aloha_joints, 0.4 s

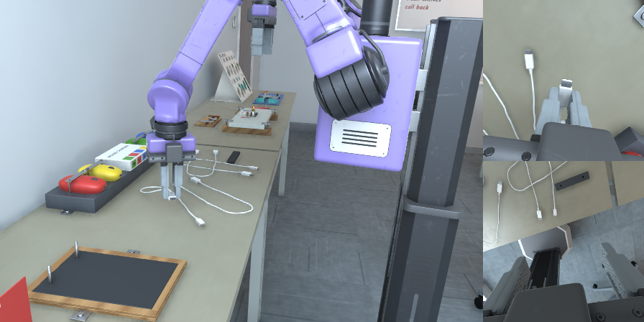R joints 151 61 65 120 -5 -129 103, 355 -232 350, 0 0 -100, 0 -100 0, 94. L joints 151 -13 -1 124 34 -33 118, 413 223 73, 0 0 -100, 80 60 0, 15. Torso joints 664. Base. Camera 22 977 413, 29 -91 -30, -95 -31 4
[2.633, -0.226, -0.017, 2.165, 0.589, -0.578, 2.063, 0.16, 2.643, 1.073, 1.135, 2.092, -0.085, -2.250, 1.794, 1.00, 0.664, 0.000, 0.000, 0.000]

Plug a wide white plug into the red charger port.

[2.530, -0.210, 0.181, 1.860, 0.298, -0.754, 1.837, 0.00, 2.645, 1.073, 1.135, 2.091, -0.082, -2.252, 1.794, 1.00, 0.663, 0.000, 0.000, 0.000]
